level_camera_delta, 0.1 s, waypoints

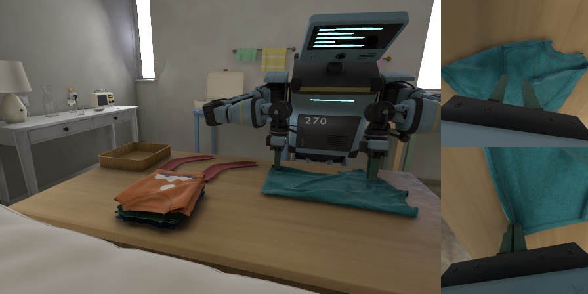R 216 326 901, 0 100 1, -32 1 -95, 3. L 497 316 766, -5 99 -16, -33 -17 -93, 31. Base. Camera 354, 0 27 96, 100 0 0

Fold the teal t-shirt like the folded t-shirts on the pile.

R501500500500500500502 L510480530500500501500 B500500500
